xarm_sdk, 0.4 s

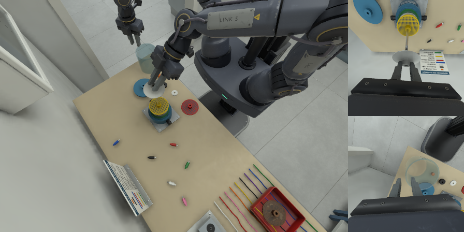R 379 -403 152, 0 0 -100, -48 88 0, 26. L 483 -74 259, 64 -6 -77, 9 100 0, 21. Base. Camera 619 238 746, -22 -33 -92, -79 62 -3
right.set_servo_cartesian([379.5, -403.1, 151.9, 180.0, 0.0, -151.3])
right.set_gripper_position(202)
left.set_servo_cartesian([483.0, -74.4, 259.0, 179.8, 40.1, 174.6])
left.set_gripper_position(160)
base.move(0.0, 0.0, 0.0)

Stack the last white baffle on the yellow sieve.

right.set_servo_cartesian([379.4, -403.0, 151.9, 180.0, 0.0, -151.3])
left.set_servo_cartesian([481.1, -76.6, 246.7, 180.0, 40.0, 174.3])
left.set_gripper_position(0)
